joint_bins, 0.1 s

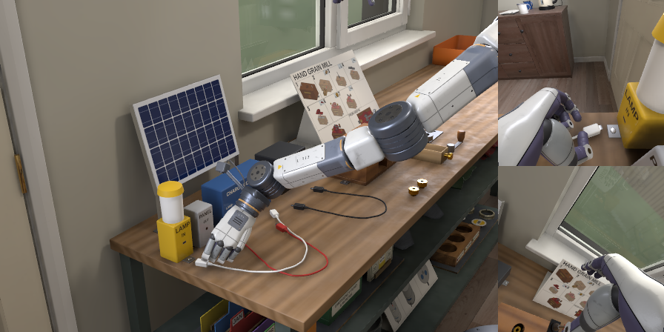R joints 121 7 -96 77 -94 82 -109, 593 61 511, 0 0 -100, 100 0 0, 96, tips 15 -12 123, 21 106 124, 4 106 125, -13 107 122, -28 104 102. L joints 32 56 -46 46 20 -52 137, 513 752 28, 48 21 -85, 41 -91 0, 8, tips 17 -31 106, 18 -63 107, 7 -43 75, -10 -40 66, -22 -39 60. Torso joints 794. Base. Camera -375 1526 751, 64 -66 -39, -73 -68 -4

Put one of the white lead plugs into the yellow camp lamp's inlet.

128 128 128 128 128 128 128 255 128 128 128 128 128 128 128 128 128 128 128 128 128 128 128 128 124 128 120 126 133 128 21 128 128 128 128 128 128 128 128 128 128 128 128 128 128 128 128 128 128 128
